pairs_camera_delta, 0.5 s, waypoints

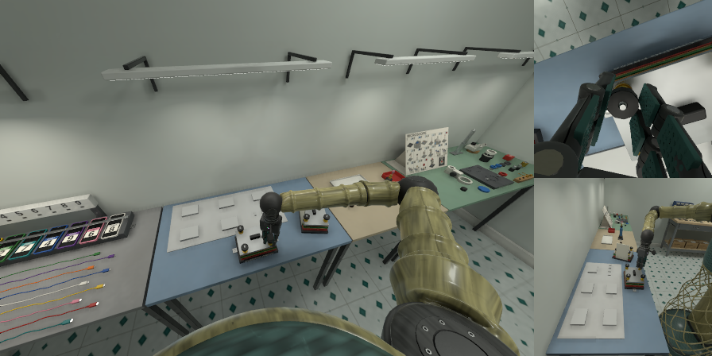R 17 272 800, 0 77 64, -95 -20 25, 29. Base. Camera 830, 0 -77 -64

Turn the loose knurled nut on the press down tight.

position x=+1 y=-1 z=+0 rotation rx=+0.4 ry=+45.9 rz=+38.0 grip=-10 | base forward=+0 left=+0 turn_left=+0.0
